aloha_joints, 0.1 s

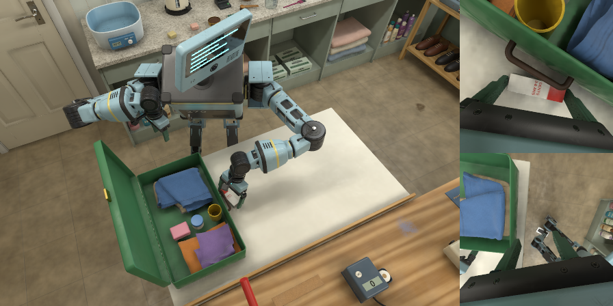R joints 139 47 -70 138 -59 102 -40, 306 -177 204, 1 0 -100, -69 -73 0, 64. L joints 122 41 -96 115 -103 69 31, 504 116 17, 22 -22 -95, -71 -70 0, 110. Torso joints 324. Base. Camera 1145 171 1240, -58 -4 -81, -3 100 -3
[2.121, 0.718, -1.675, 2.012, -1.794, 1.198, 0.543, 1.00, 2.423, 0.818, -1.228, 2.414, -1.028, 1.772, -0.701, 0.58, 0.324, 0.000, 0.000, 0.000]

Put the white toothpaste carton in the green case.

[2.120, 0.718, -1.675, 2.012, -1.794, 1.198, 0.543, 0.64, 2.423, 0.818, -1.228, 2.414, -1.028, 1.772, -0.701, 0.58, 0.324, 0.000, 0.000, 0.000]
